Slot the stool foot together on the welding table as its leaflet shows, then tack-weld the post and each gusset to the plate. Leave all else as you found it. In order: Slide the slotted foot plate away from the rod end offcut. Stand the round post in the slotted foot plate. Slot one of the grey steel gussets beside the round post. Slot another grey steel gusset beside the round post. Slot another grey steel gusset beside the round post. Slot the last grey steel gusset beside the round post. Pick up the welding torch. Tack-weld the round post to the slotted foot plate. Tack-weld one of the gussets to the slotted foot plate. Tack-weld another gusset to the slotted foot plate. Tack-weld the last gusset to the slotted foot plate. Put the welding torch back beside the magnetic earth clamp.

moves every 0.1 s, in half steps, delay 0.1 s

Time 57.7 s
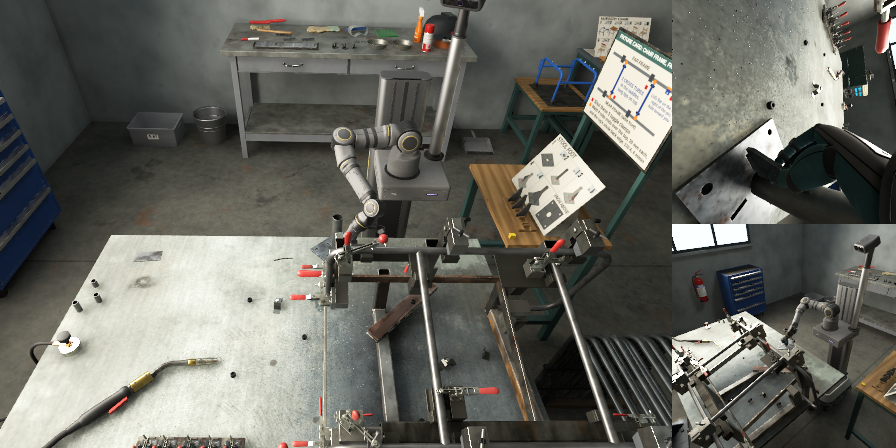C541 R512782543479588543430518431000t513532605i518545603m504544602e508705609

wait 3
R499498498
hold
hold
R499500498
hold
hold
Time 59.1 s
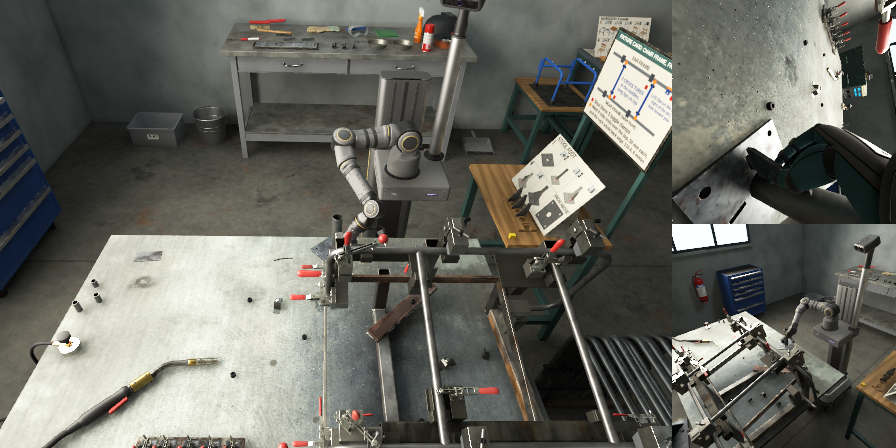C541 R512783542479588543430517431000t513532605i518545603m504544602e508705608

R500506500e500510500
R500508500
R500510500
R500512500
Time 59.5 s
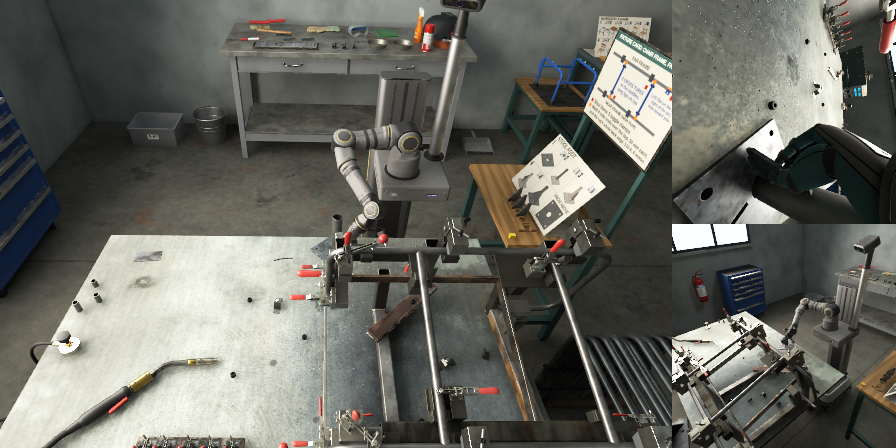C541 R512784543478587544430517431000t513532605i518545603m504544602e508706607

hold
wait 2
Rt501511497i500496499m500497500
Rt500504499i500499500m500499500
Rt500499500i500501500m500501500
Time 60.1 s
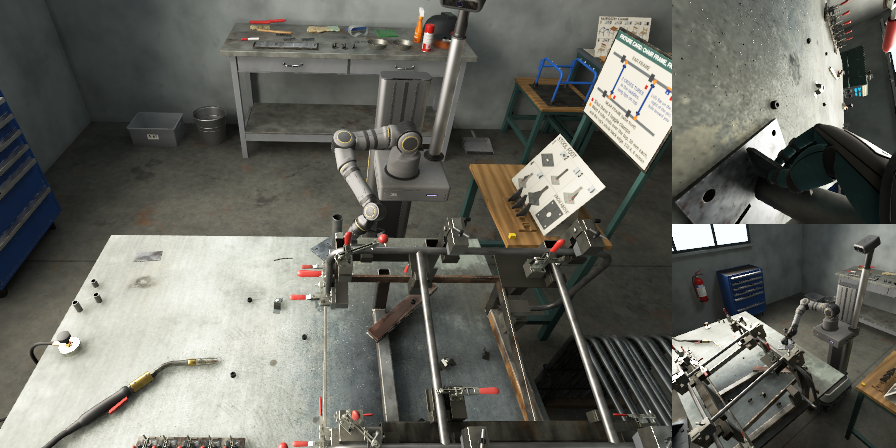C541 R512785543478587544430517431000t513532605i518545604m504544602e509707607

Rm500501499
Rt500498500i500502500m500502500
Rt500498500i500503500m500503500
Rt500493500i500507501m500507501
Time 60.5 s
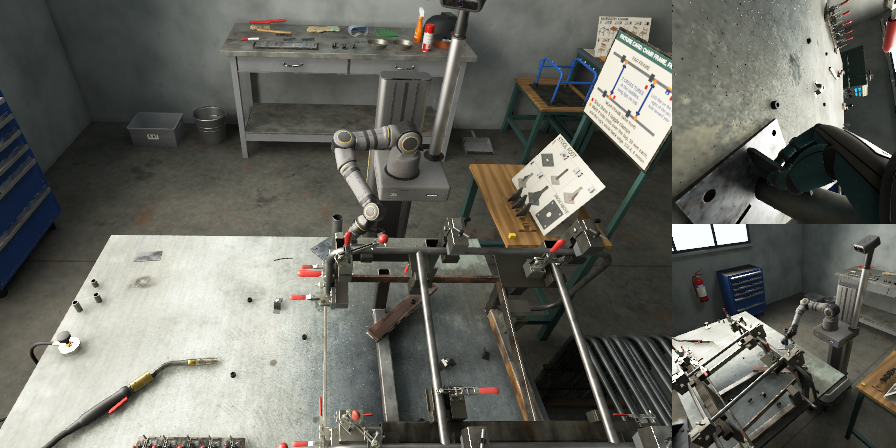C541 R512785543478587544430517431005t513529605i518547604m504546602e509707607

Rt500489499i500512501m500512502
hold
Rt500494499i500506501m500507502
Ri500502501m500504502
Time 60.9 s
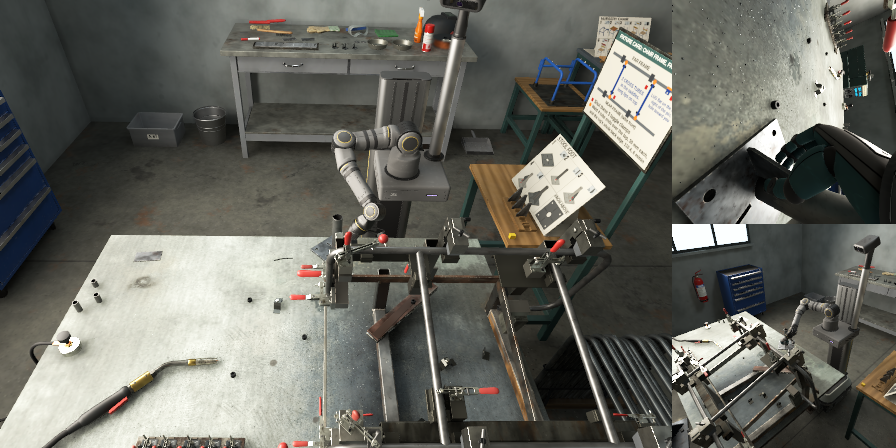C541 R512785543478587544430517431025t513520604i518558605m504557604e509707607

Ri500501500m499502501
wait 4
R503494497
R514468488
R532440476498500499500e503480484
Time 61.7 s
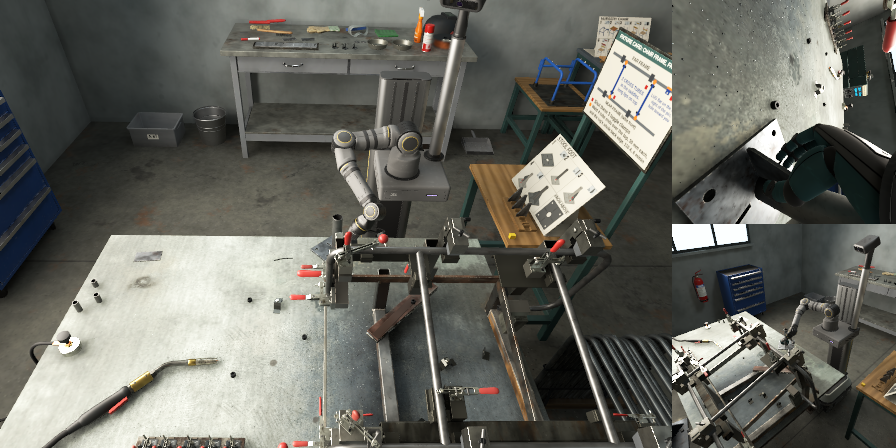C541 R512784542478587544430517431028t513519604i518559605m503559605e509707607

R571422467497496497500e507480471
R609418466493490496500
R642436472490486493500e516496448
R663456481488482490500e521506439
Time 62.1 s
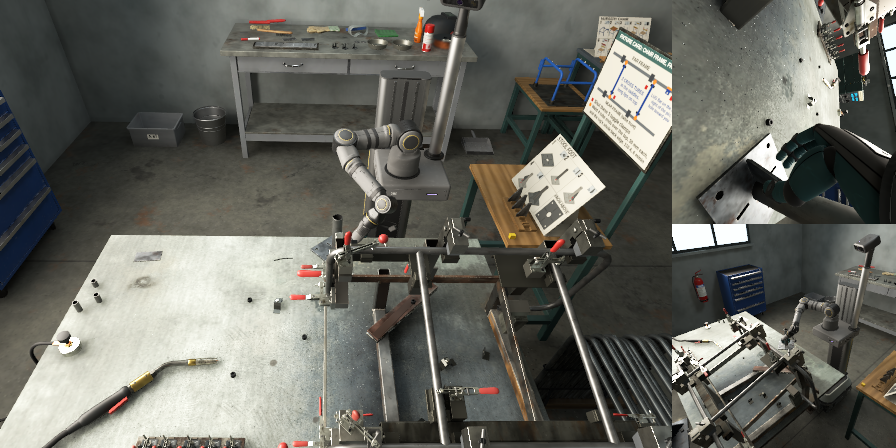C541 R524773537478589541432516428028t513519604i518559605m503559605e510704603

R672472490487482488500e527512431
R677478496485480487500
R677482502485480487500
R678484506486478485500e560468407
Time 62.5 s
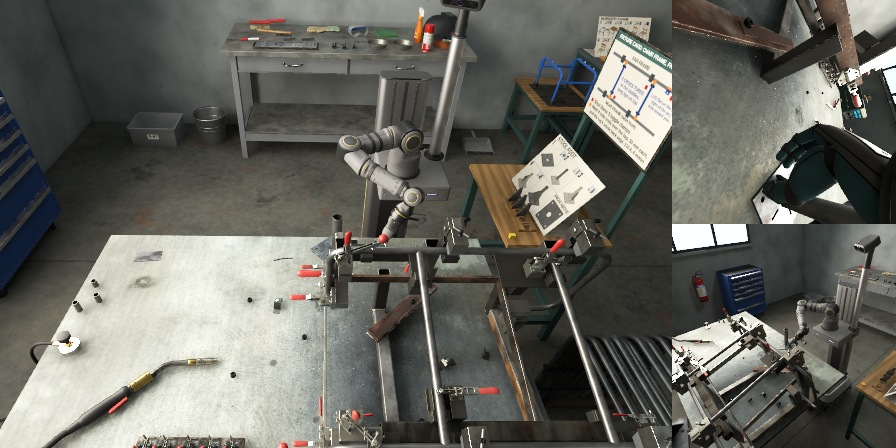C541 R556767535480593530443514419028t513519604i518559605m503559605e516705589

R678486513486478483500
R676486518486478483500e581460408
R676488525486478483500
R675488529488480484500
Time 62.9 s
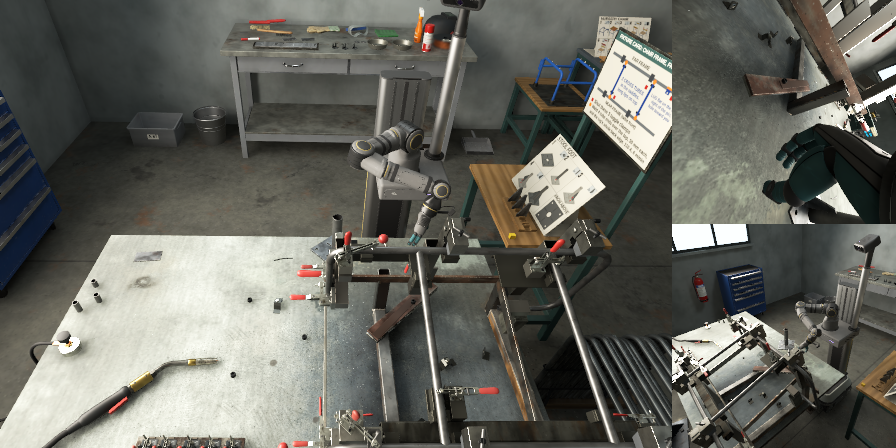C541 R582766537485597521453512413028t513519604i518559605m503559605e524701577

R675490535489480482500e614488422
R674492541489480482500
R672494546489478482500
R670496554491480483500e630510452
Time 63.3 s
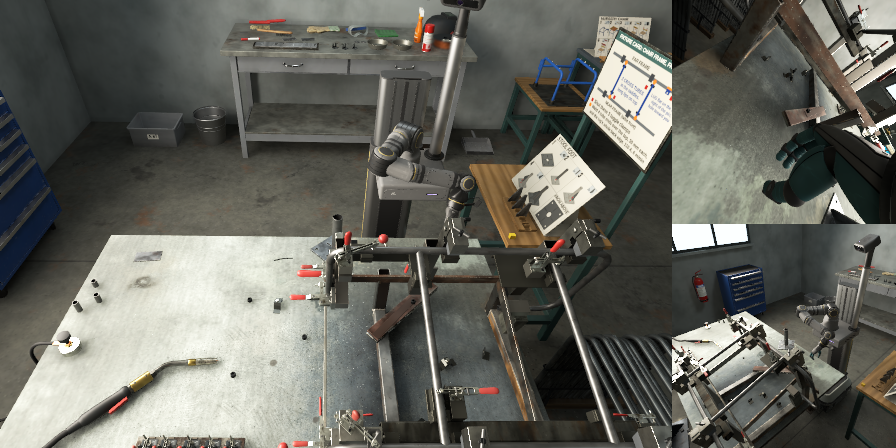C541 R611764542491599513464509407028t513519604i518559605m503559605e542698563

R667498562491480483500e634516464
R665498569491480483500e643500477
R661498576491480483500
R656500583493482483500
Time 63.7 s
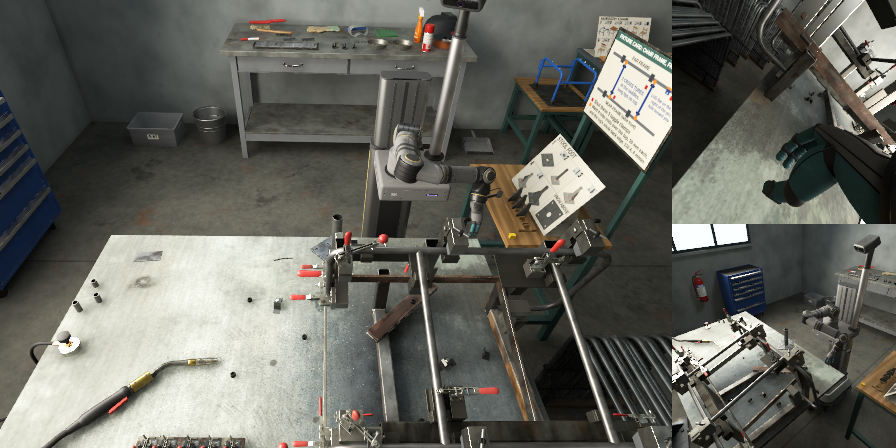C541 R642764553500600506477506403028t513519604i518559605m503559605e571699556

R652502590493482483500
R649502596495484484500e641518531
R644504605495484484500e636526542
R638504611495484484500
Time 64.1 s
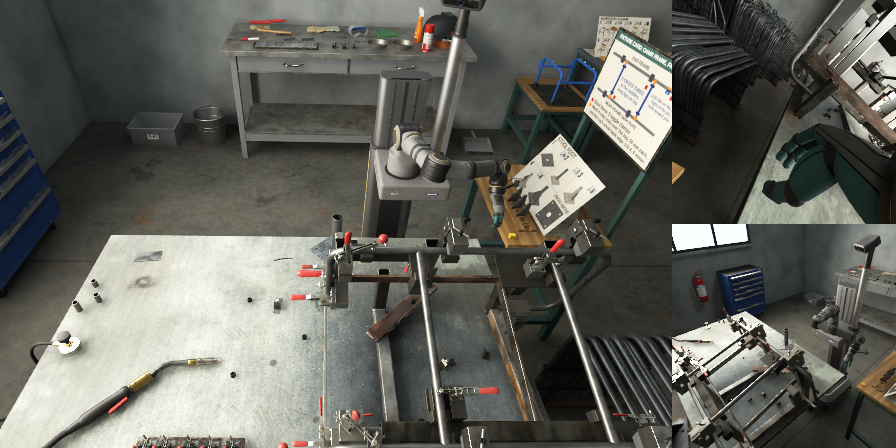C541 R665764566507600503486504401028t513519604i518559605m503559605e589700558

R631504619495484484500
R623506625495484484500
R618506632496484484500
R614506633496484484500
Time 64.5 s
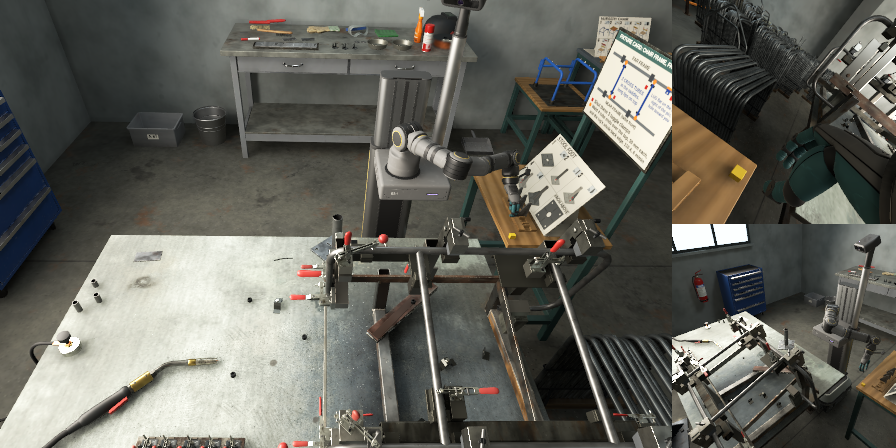C541 R687765585515599501495502400028t513519604i518559605m503559605e611703568

R611512628498486485500
R604518618498488487500e577532609
R581524583499492491500
R554526548498494493500
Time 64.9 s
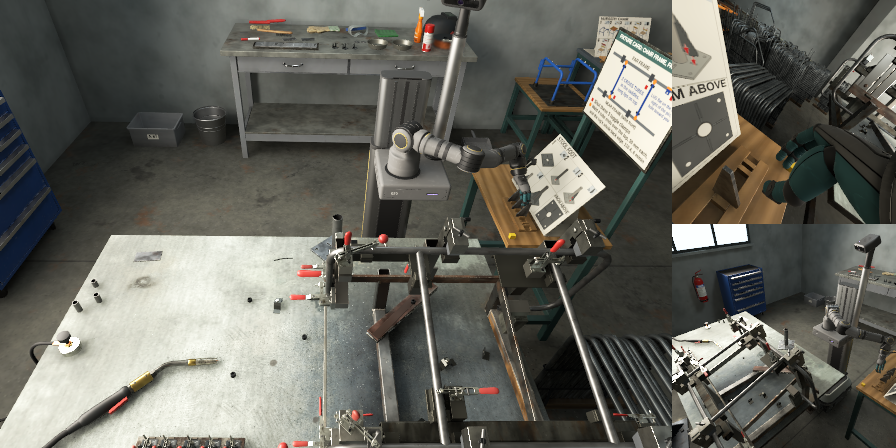C541 R706768606522598501502501400028t513519604i518559605m503559605e627706585

R530522518
hold
hold
hold
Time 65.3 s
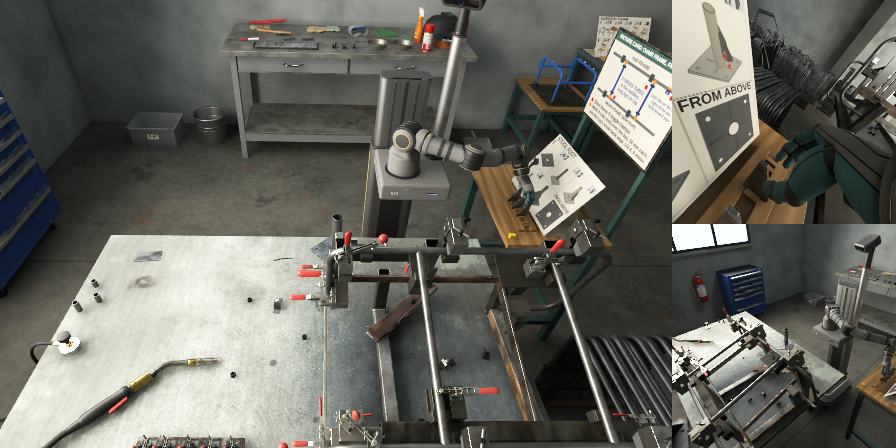C541 R711771610524597501504500400028t513519604i518559605m503559605e632710594

R499500498
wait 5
R497496497
hold
hold
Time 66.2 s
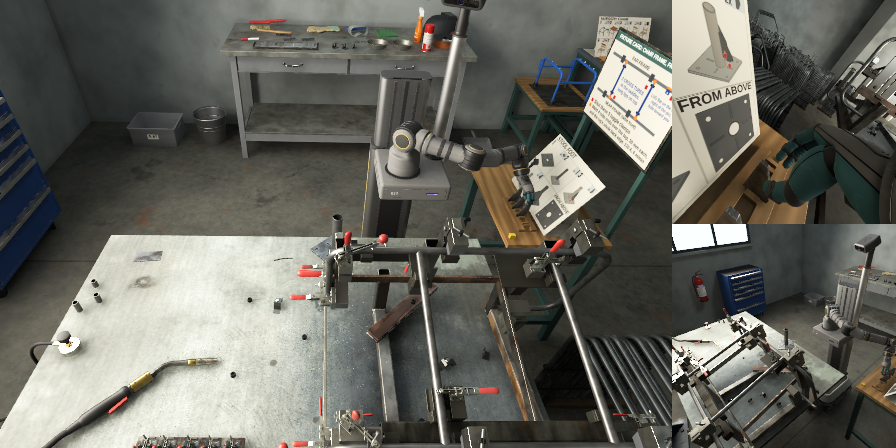C541 R711771610524597501504500400028t513519604i518559605m503559605e632710593

hold
R501508496t500502500i500499500m500497500
R504518495t500505500i500497500m500495500
R506532494
R506540494i500496500m500496500
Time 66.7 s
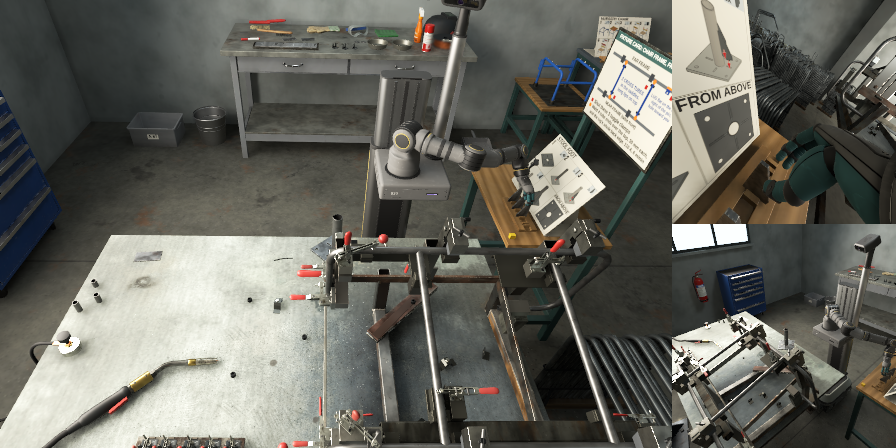C541 R712773610524597501504500400023t513521604i518558605m503556605e632711594

R504546495t500503500i500497500
R501546496t500501500i500499500
R499538498t500507498i500497499m500497499
R497526497t500499500i500501500m501500500
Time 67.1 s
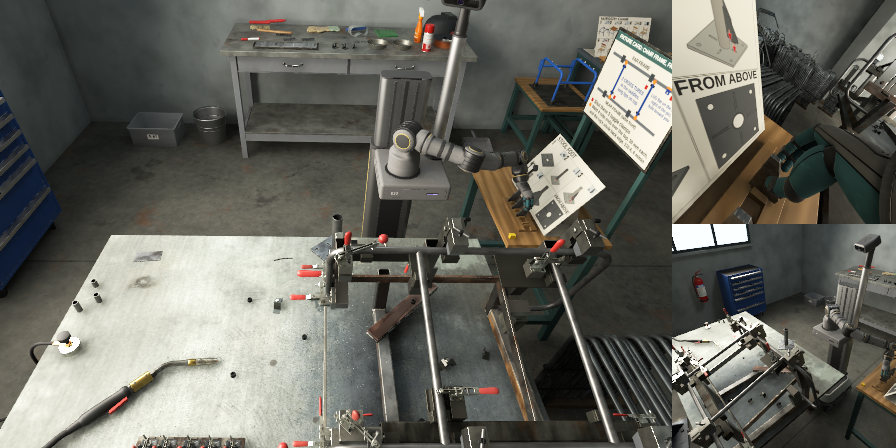C541 R712779609524597501504500400018t513524604i518555605m503553605e632714596

R498514499t500505499i500497499m500498499
Rt500498501i500501501m500501500
Rt500501500m500499500
Rt500506498i500497499m500498499
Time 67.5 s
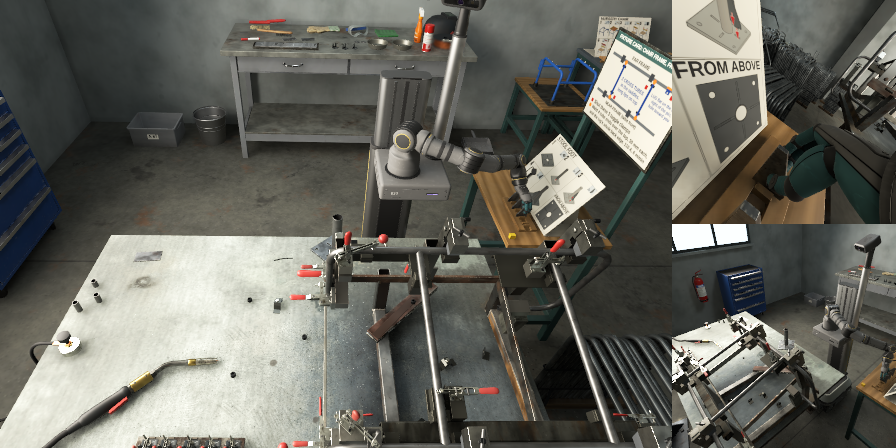C541 R712783609524597501504500400014t513527604i518554605m503552605e632715596

Rt500499500i500499500m500501500
Rt500497501
hold
Rt499504501i500495499m500494498
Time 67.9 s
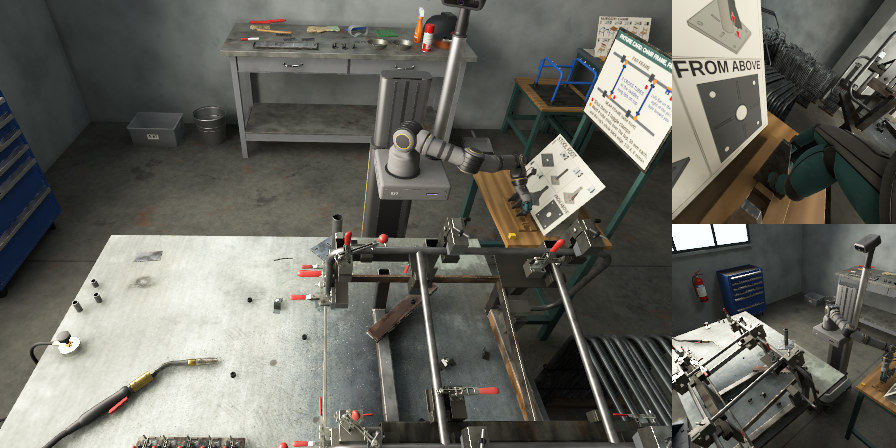C541 R712783609524597501504500400014t513527604i518553605m503553605e632715596

Rt500507500i500495499
Rt500508499i500495499
Rt501509498i500495499m500494498
Rt501509498i500495499m501494499
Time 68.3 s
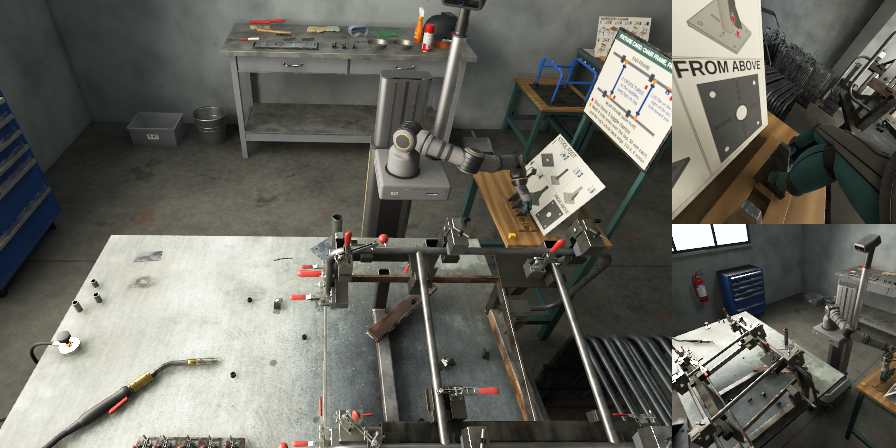C541 R712783609524597501504500400005t513531604i518549604m503547603e632715596

Rt501510497i500495499
Rt501511497i500495499m501494498
Rt501513496i500495499m500493497
Ri499494498m500492496
Ri499492497
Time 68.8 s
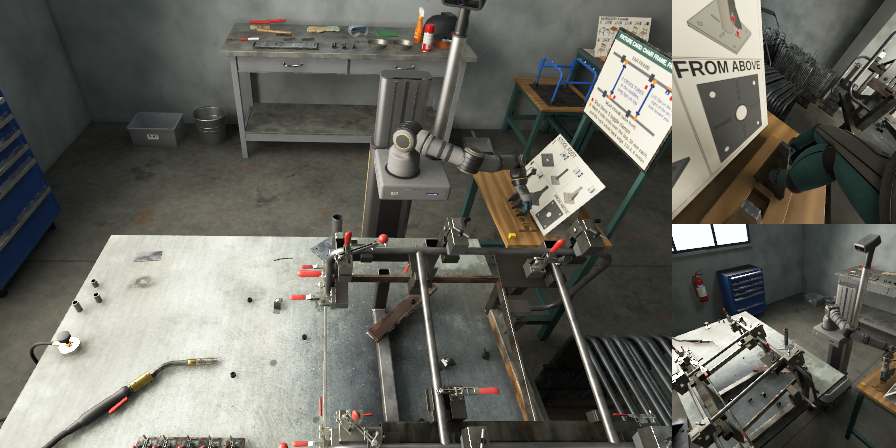C541 R712783609524597501504500400000t513533605i518547604m504545603e632715596

hold
hold
hold
Re506480506
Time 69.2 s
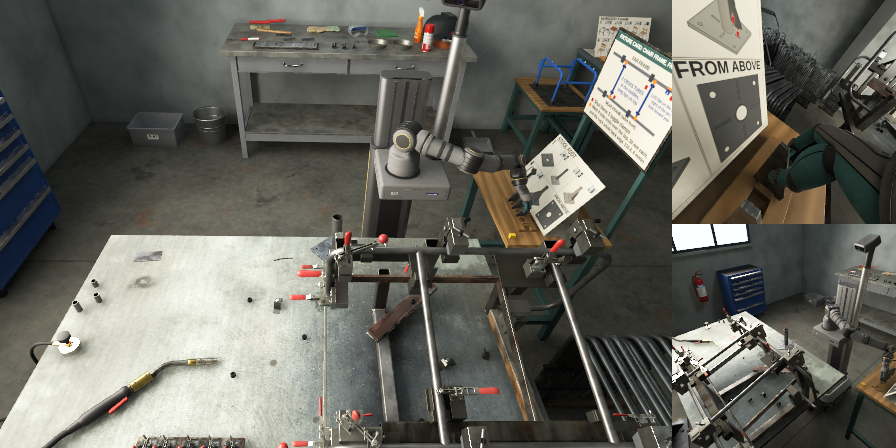C541 R712783609524597501504500400000t513532605i518546604m504544603e632715596

Re511462512
Re513444519
Re513440525
hold
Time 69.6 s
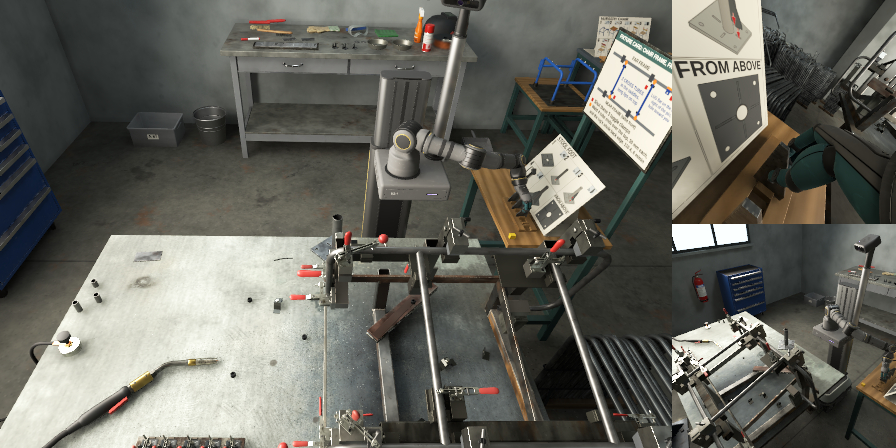C541 R712783609524597501504500400000t513532605i518545604m504544603e634708599

R499494498
R499488498
R490478497
R473466498e498436501
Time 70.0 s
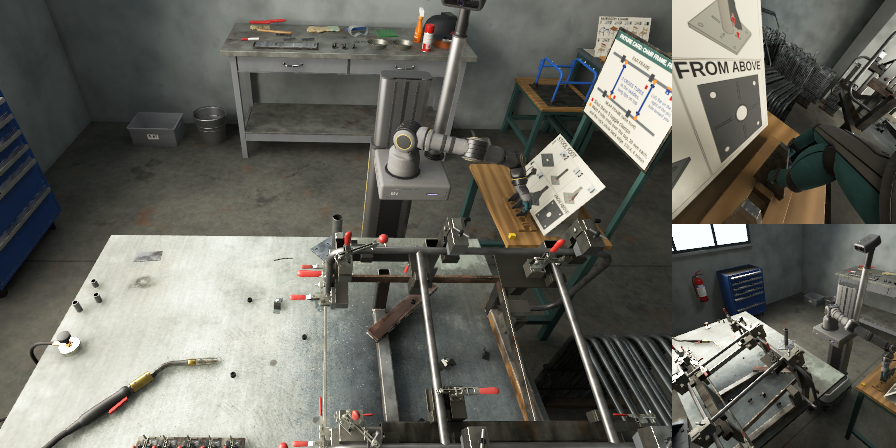C541 R712783609524597501504500400000t513532605i518545604m504544603e635705600

R442460493e484414478
R397458481e463400449
R374462447502496501500
R379468402501492502500
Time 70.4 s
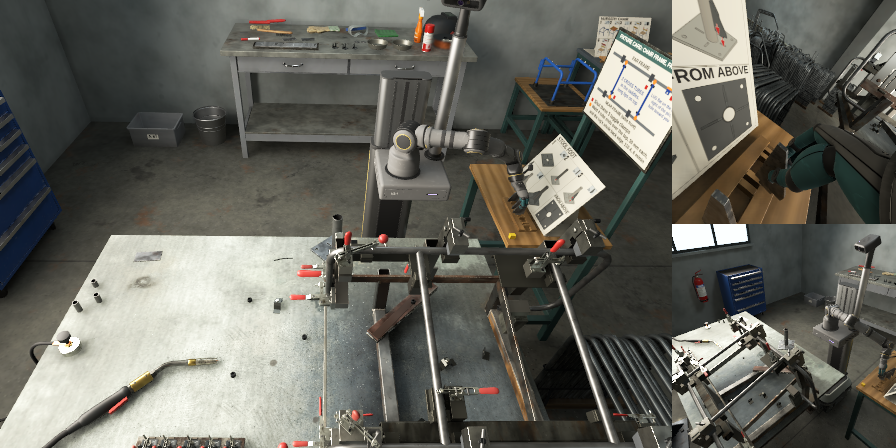C541 R702776608525597501505500400000t514532605i518545604m504544603e630689593

R397474364501486502500
R412478343499484502500
R414478338500482500500
R409478340502482501500e380440434
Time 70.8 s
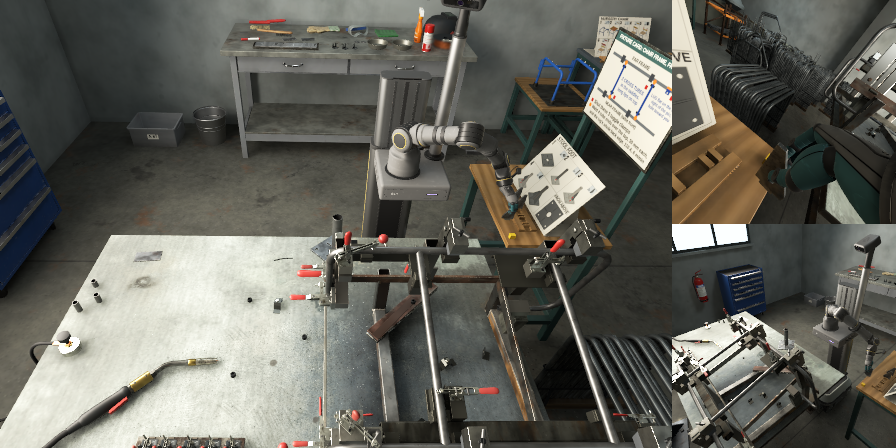C541 R688773590525597503511500401000t514532605i518545604m504543603e618679581

R399478346502482501500e374444447
R391480352502482501500
R382480359500480500500
R373482367500478500500
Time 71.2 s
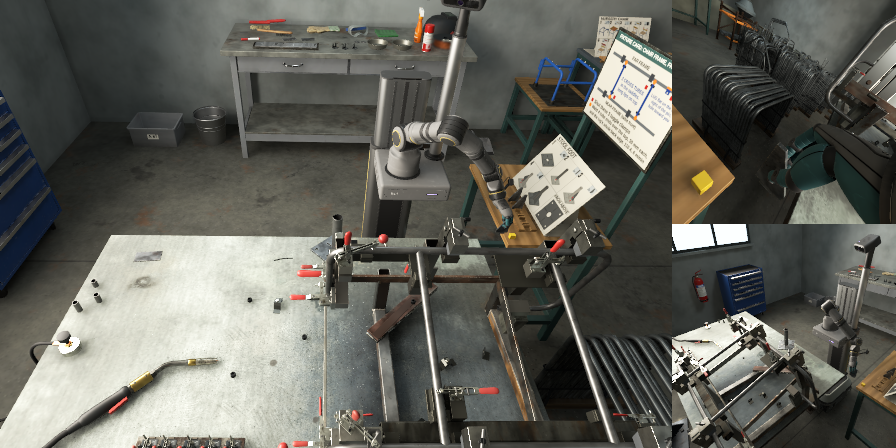C541 R672769565524597506521501402000t514532605i518545604m504543603e598670572

R364484377502478501500
R355486385502478501500e378468509
R349488393502478501500e379478511
R344490402502478501500
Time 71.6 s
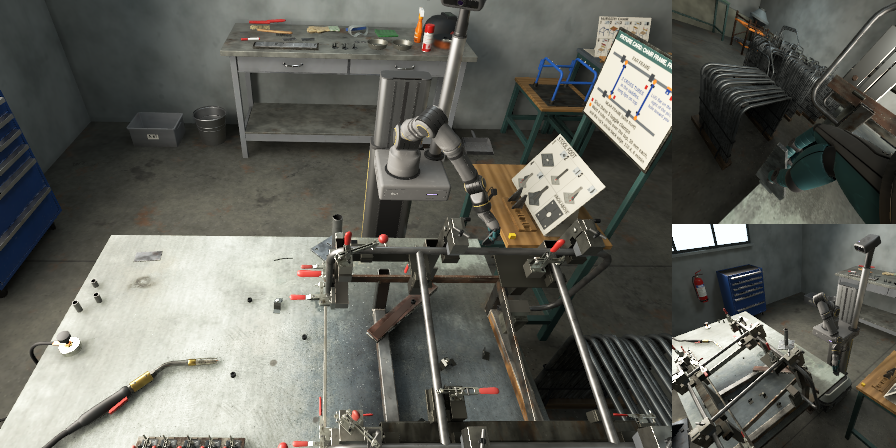C541 R651767544524597510533501406000t514532605i518545604m504543603e578662571

R339492411500478500500
R334494420500478500500
R329496431502478501500
R326498440502480501500
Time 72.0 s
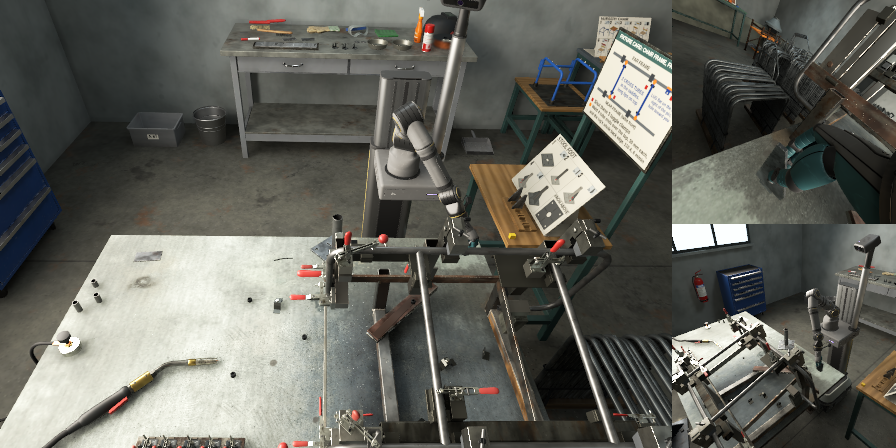C541 R622765527522597513547501411000t514532605i518545604m504543603e554661575

R323500450502480501500
R320502460502482501500
R319504470502482501500
R318506480500482500500e428530537
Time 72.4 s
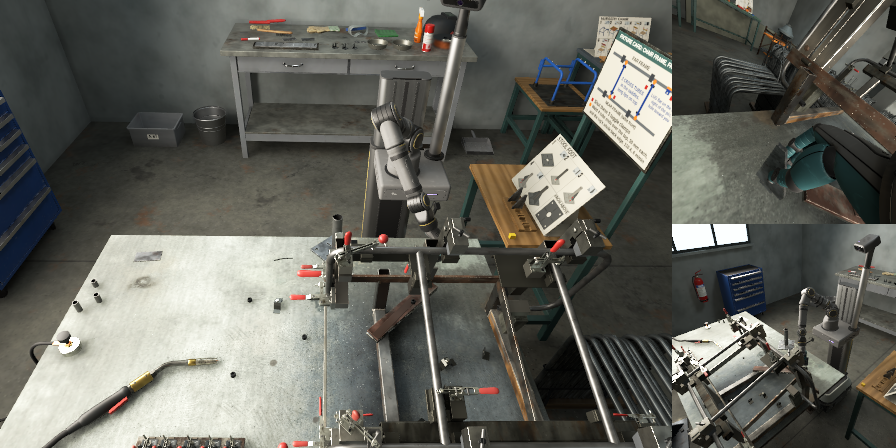C541 R597765520520597516555502417000t514532605i518545604m504543603e542664579

R317506490500484500500
R318506501501484498500
R319506511502486501500
R319508518502486501500
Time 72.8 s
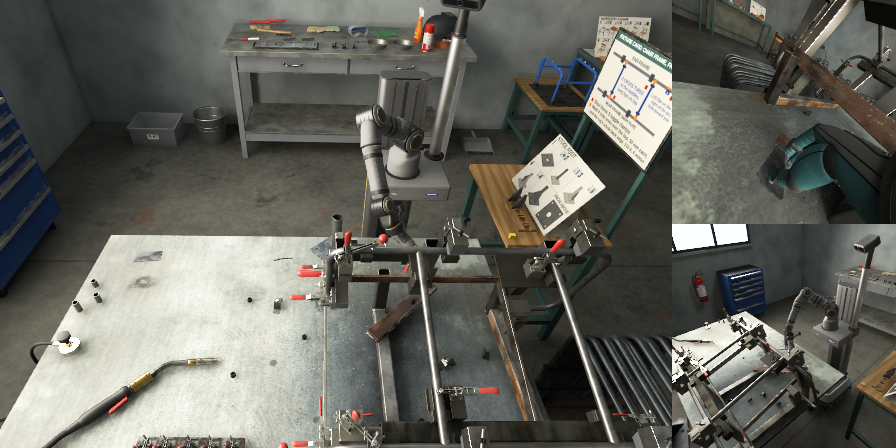C541 R567766518519597518563502422000t514532605i518545604m504543603e530670586

R320510527502486501500
R324510536502486501500
R327510547502486501500
R327510558502488501500
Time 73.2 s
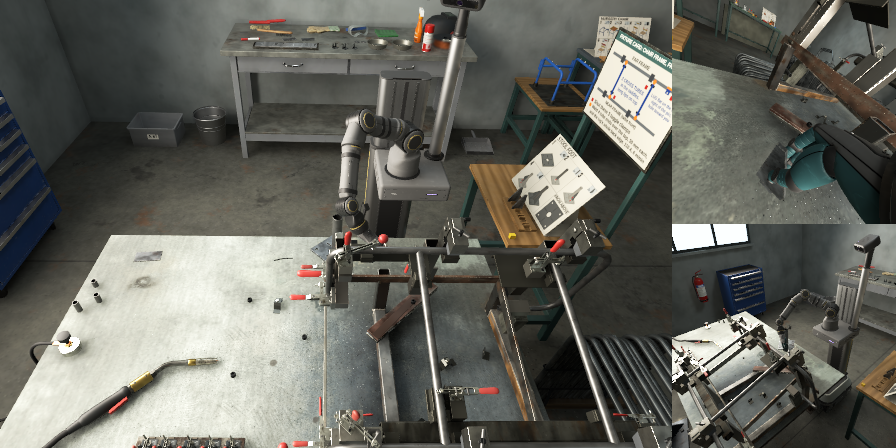C541 R537768521517596520569503428000t514532605i518545604m504543603e522676590

R330510563502488501500
R333512566502488501500
R359524564502490501500
R402546562502492501500
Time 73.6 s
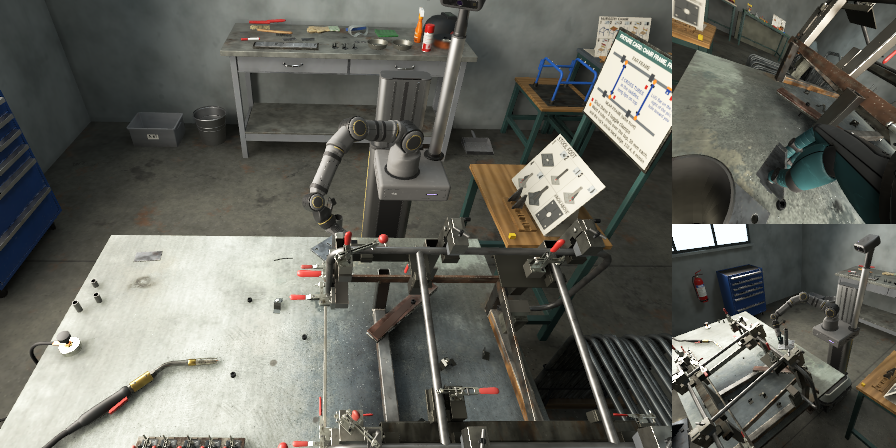C541 R506770533516596522575503434000t514532605i518545604m504543603e515689594

R447558549
R482554532
R499536518499498502500
R503520509
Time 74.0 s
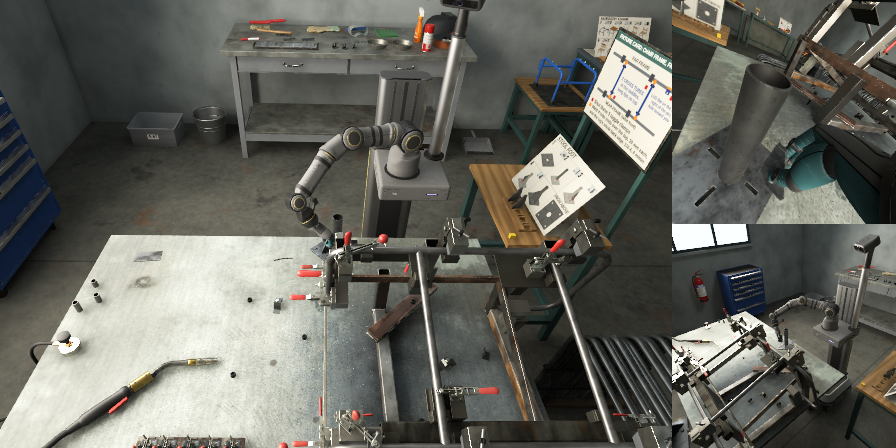C541 R496778541515596523576503436000t514532605i518545604m504543603e513696595

R503510503
hold
R502502499
hold
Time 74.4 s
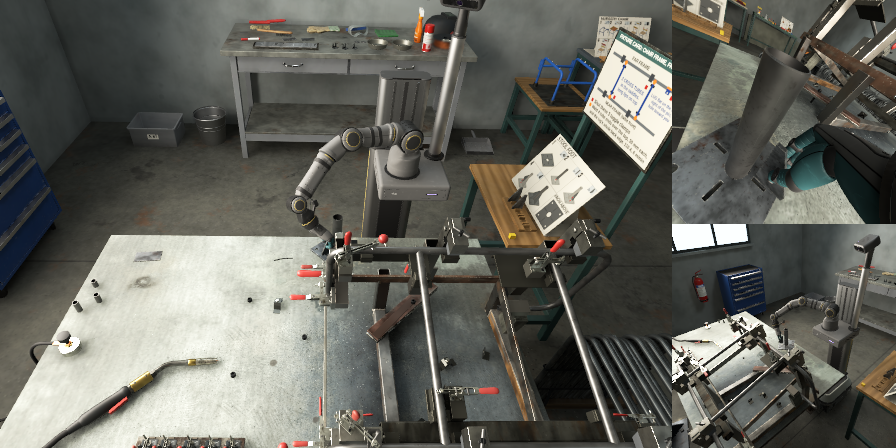C541 R497781541515596523577503436000t514532605i518545604m504543603e513696595

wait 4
R502500501
hold
hold
R502498501
hold
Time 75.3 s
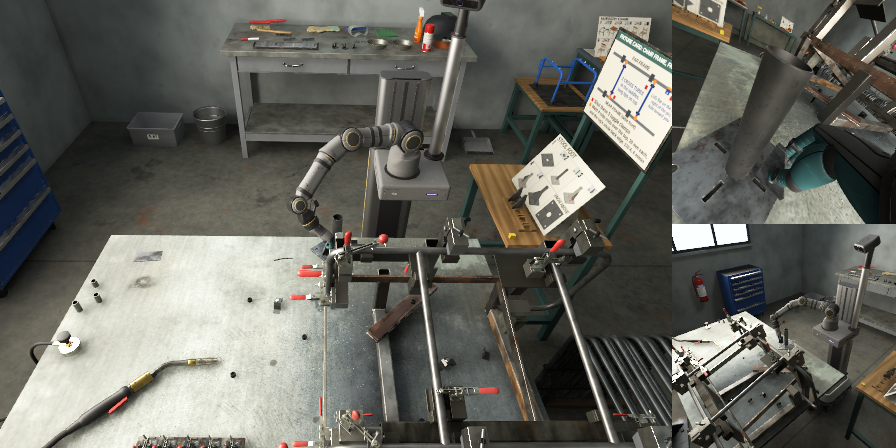C541 R497781542515596523577503436000t514532605i518545604m504543603e513696596

hold
R500498500
hold
R505502504504492501500
R510506507506484500500
R510506507506484500500
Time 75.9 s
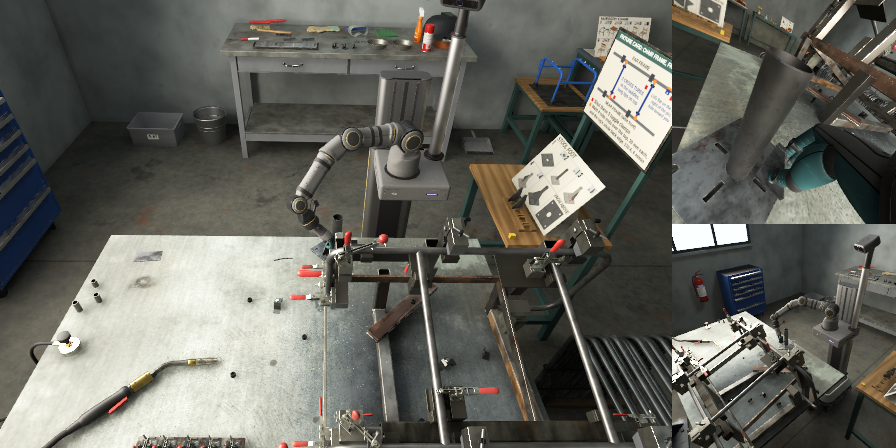C541 R497781542514596524578504438000t514532605i518545604m504543603e513696595

R507504504
R504502501502496501500
hold
R502500501
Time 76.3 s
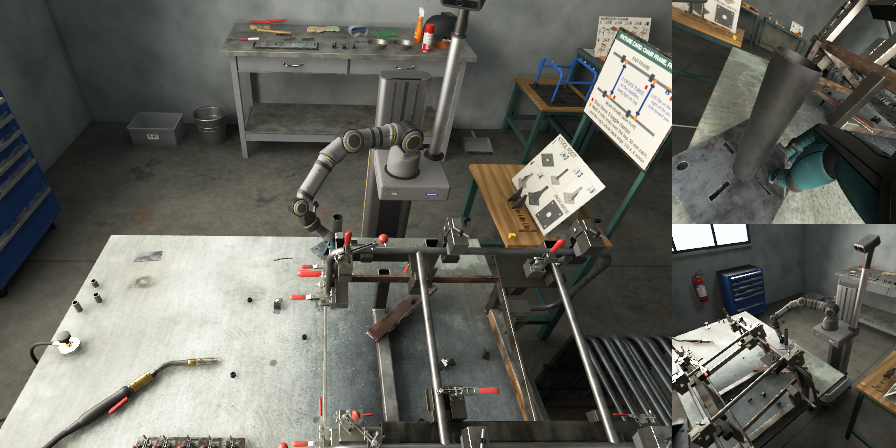C541 R498782543513596527581505442000t514532605i518545604m504543603e514697594

hold
R500500500
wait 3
R501500498
R501502498499500502500
R501504498
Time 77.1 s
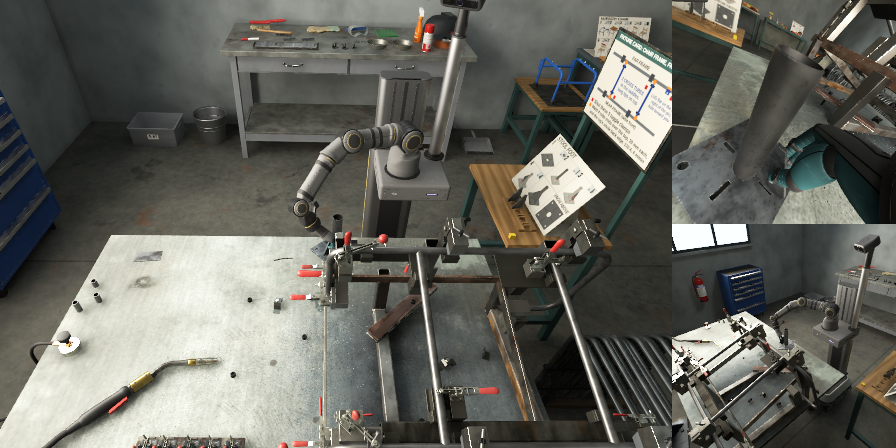C541 R498782543512596527582506442000t514532605i518545604m504543603e514697594

R501504498
R501506498
R501508498
R500510500
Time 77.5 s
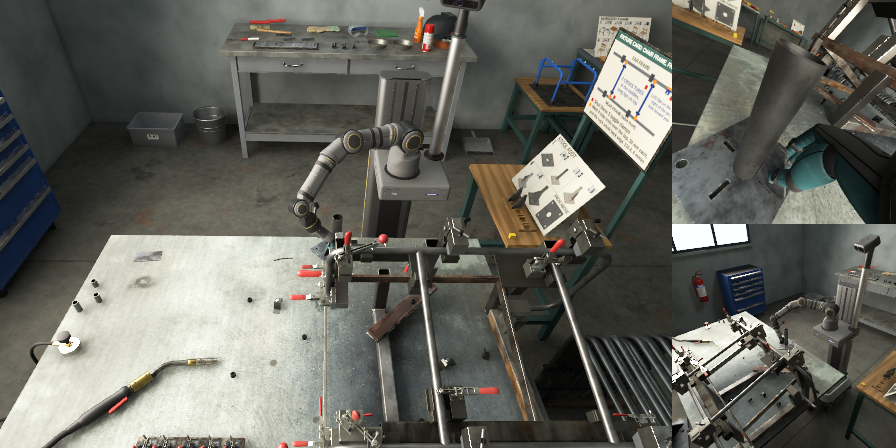C541 R498783543512596527581506442000t514532605i518545604m504543603e514698593

R500510500
R500508500
hold
hold
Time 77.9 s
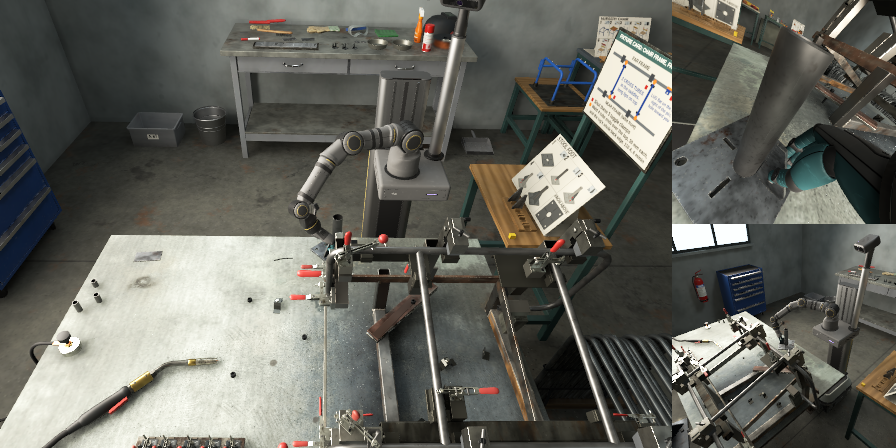C541 R498785543512596527581506442000t514532605i518545604m504543603e514699593

hold
Rt500507498i500497499m500498499
Rt499500500i500499500m500499500
Rt500499500i500501500m500501500
Rt500499500i500502500m500502500
Rt500498500i500503500m500503500
